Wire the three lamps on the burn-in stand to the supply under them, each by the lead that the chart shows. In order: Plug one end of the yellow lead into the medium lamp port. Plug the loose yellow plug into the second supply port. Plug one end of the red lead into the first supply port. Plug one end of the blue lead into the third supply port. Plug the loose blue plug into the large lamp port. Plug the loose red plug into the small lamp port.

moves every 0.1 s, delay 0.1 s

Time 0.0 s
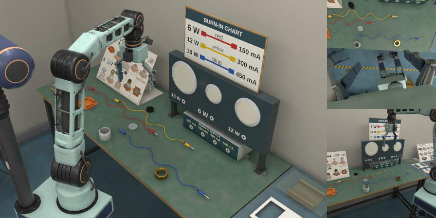C535 R470706582500600499587500451138e429641505

hold
B501502498
B502507492
B504513484
B505519477
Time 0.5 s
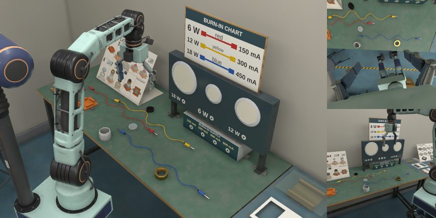C535 R470706583500600499586500448138e427641507

B507524471
B509529466
B510532463
B510533462
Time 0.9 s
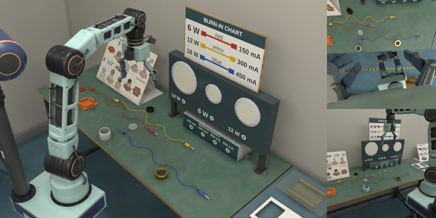C535 R472706587500600499580500440138e422641515

B511533460
B510532462
B509530464
B508527468
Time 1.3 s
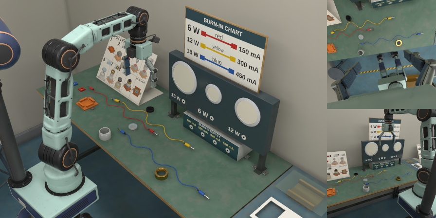C535 R474706591500600499572500431138e416641525

B507521474
B505516480
B503510488
hold
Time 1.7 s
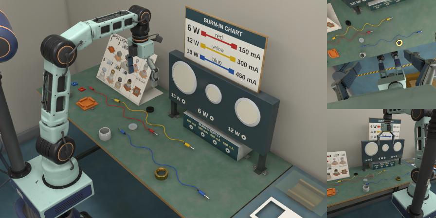C535 R476706593500600499568500427138e414641531

hold
hold
hold
hold
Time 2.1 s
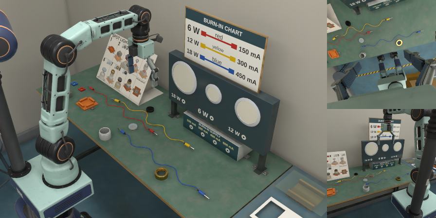C535 R476706592500600499568500427138e414641531

hold
R503512503501506499494
R507525506502511497487
R512532508503515496500
R514532509504516496489
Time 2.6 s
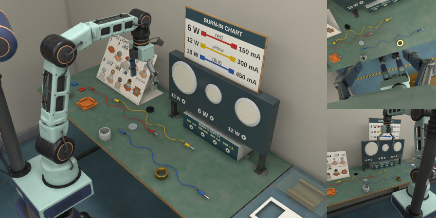C535 R478713594502600501559499419125e414641532

R516534508503517495500
R517534508503517494490
R518533508503517494500
R518531507502517495491
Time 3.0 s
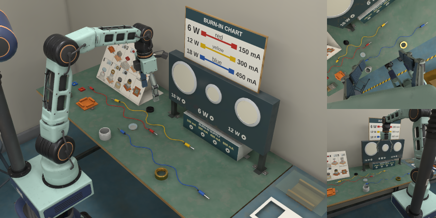C535 R485728598511599504536500407109e416642536

R518531508502517495500
R518532508501517494491
R518532508501517494500
R518532507501517494491
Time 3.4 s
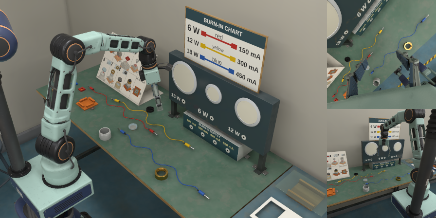C535 R493742601519598501511499401095e420645544

R518532507501517494500
R518531507500516493490
R518532508499516494500
R518531508499517494491
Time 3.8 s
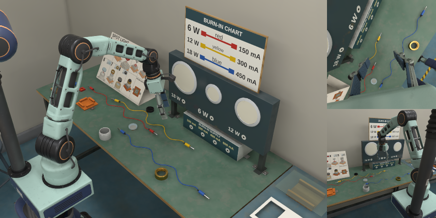C535 R501756604527596496485500401079e424652556

R518532508499517494500
R517531507499516494491
R517532505498517494500
R517531505498516495490
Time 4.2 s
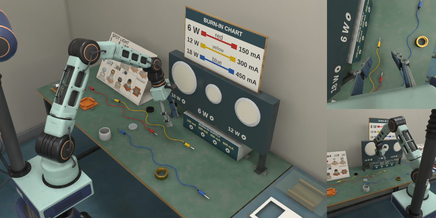C535 R509770607533593485459500409064e428663571

R517532504498516495500
R515531503497516495493
R513528501497515495500
R510523500498512496500
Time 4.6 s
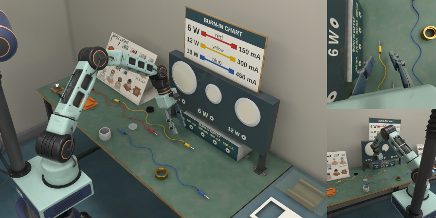C535 R516784609534590472438499422051e432679583

R507516499499508498500
R504508500500503499500
R502503500500501499500
hold
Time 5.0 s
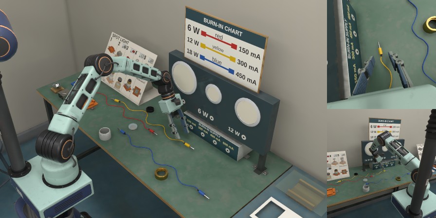C535 R519790609533588467430500429051e434685586

hold
hold
hold
R505511496500500500479
R511522492500500500475
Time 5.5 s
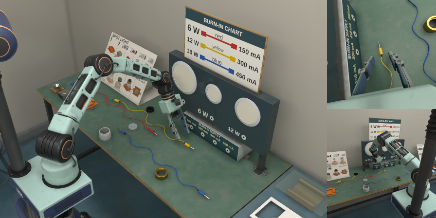C535 R519790609534588467430500429051e435686586

R512524491
R509519493
R504512495
R502508497
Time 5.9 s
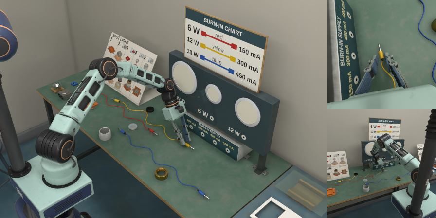C535 R523800605533588467430500429026e438691587

R501503499
hold
R500501500500500500474
hold
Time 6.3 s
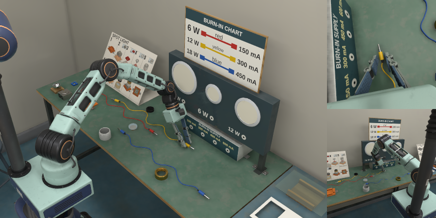C535 R524801605533588467430500429026e439692587

hold
hold
hold
hold
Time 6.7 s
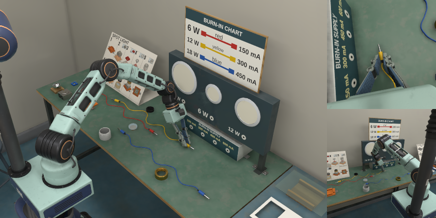C535 R524801605533588467430500429013e439692587

hold
hold
R510490496500497500500
R521479491500493500500
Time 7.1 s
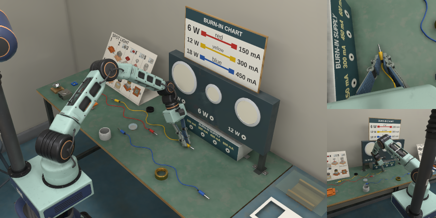C535 R525800604534588468431500427012e439691587

R529470486500490500500
R534466484500488500500
R536464484500488500500
R537463483500487500500
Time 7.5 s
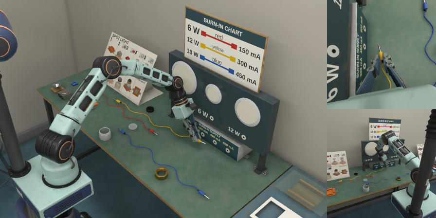C535 R539785598539588474444500417012e445682578

R535465480500485499500
R532469478500483499500
R529473476500482499500
R523480477500482500500
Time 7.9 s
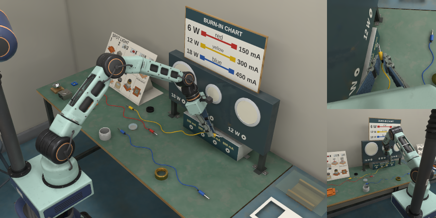C535 R554771588544588484467500406012e450673565

R518486477500482500500
R514490476500482500500
R511493475500481500500
R509496476500481500500
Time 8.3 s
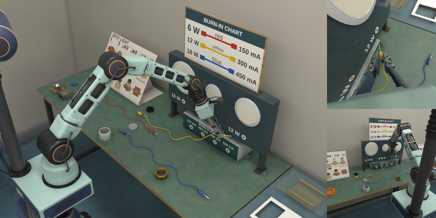C535 R560767578547588497494500400012e454666551

R508497476500482500500
R507498477500482500500
R507497477500482500500
R507498477500482500500
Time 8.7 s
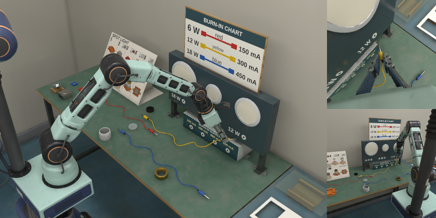C535 R564766568546588510522499402012e458662535

R507498478500481500500
R507498481500481500500
R508498485500482500500
R507499491500482501500
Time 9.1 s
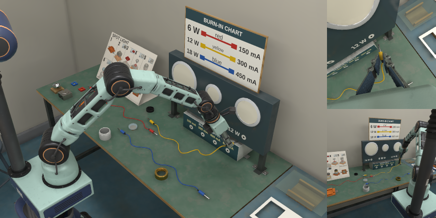C535 R567764559542588522548499412012e463664518

R506501500500484501500
R506501507501486500500
R504501510501490499500
R502501508500495499500
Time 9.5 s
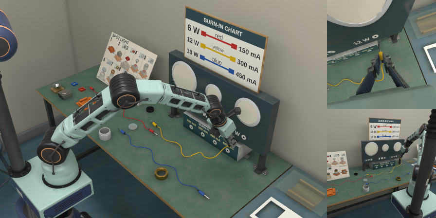C535 R569765561536588531566500424012e468669512

R500501506500498500500
hold
R500500501
hold
hold
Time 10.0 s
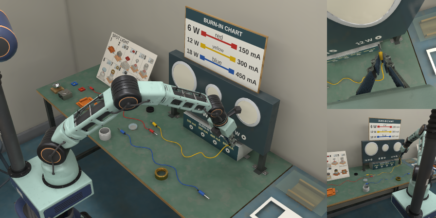C535 R569765563535588532567500426012e468670512

R505501501499499501500
R509502502498498502500
R510503505
R510502507499499500500
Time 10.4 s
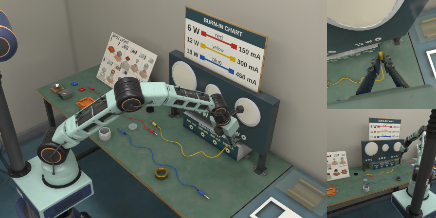C535 R572766564533589531568500427012e471673514

R509500507
R508500507
R510499508
R512499511
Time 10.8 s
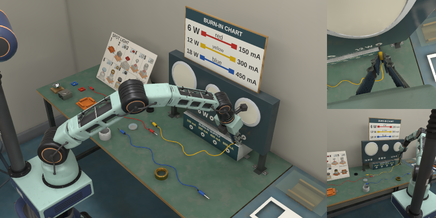C535 R576766567533590530569500427012e474678517

R513499514
R514499515
R512499513
R511498512
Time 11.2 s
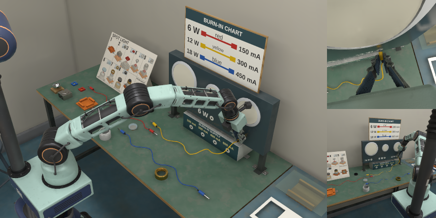C535 R580766570530591528569500427012e478684522

hold
hold
hold
R505497507
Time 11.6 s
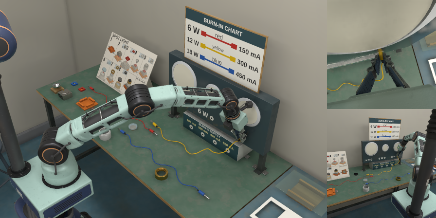C535 R581766571531590529568500427012e478684522

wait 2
R503499504
R501500501
R500500500
R499500499
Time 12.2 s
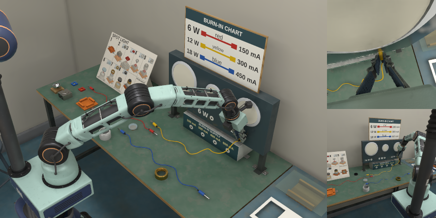C535 R581766571533590530569500427012e478683521

hold
R499499500500500501519
hold
hold
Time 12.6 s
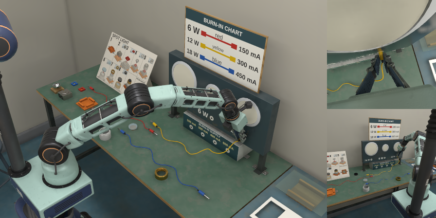C535 R581766571532590530568500427024e477683521

hold
R499498499500500499505
R495487495
R489475491500499500504
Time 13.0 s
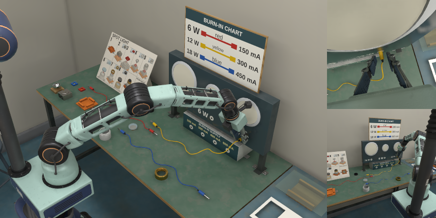C535 R580764570533589530568499427037e476680520

R477473489500496501500
R465481490500492500500
R455496494500488500500
R449511498500485501500
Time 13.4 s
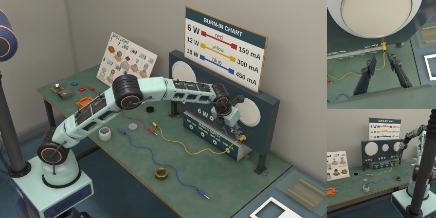C535 R566756566530589534576499435041e466667513

R448519501500483501500
R449518505501483501503
R448518511500483501500
R451517518500483501500e493496488
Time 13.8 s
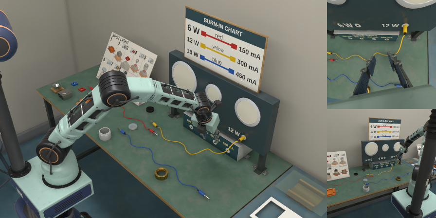C535 R543764568521589540590499456044e459661505

R453516526500482501500e498500493
R456515530500482501500
R460513536500482501500
R462512541500483501503
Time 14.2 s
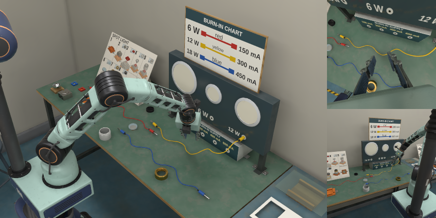C535 R523770582509589544598499482044e459661504

R465511542501484501500
R466510542501484501500
R466511543500483500500
R467512543500483500500
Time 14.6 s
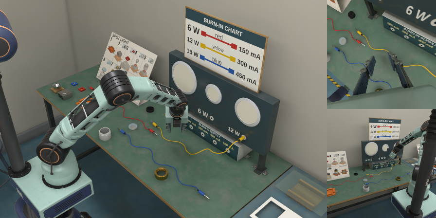C535 R508775600497589545600500507047e463664512

R468514544501483500500
R471515545501483500503
R475517543500482500500
R479519541500482500500
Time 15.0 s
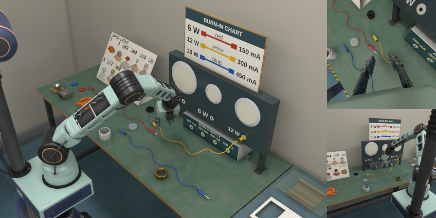C535 R495782620484589543594500534050e470673524

R484520538501483501500
R489519532501486500500
R494513521501491500500
R497507511501495500500
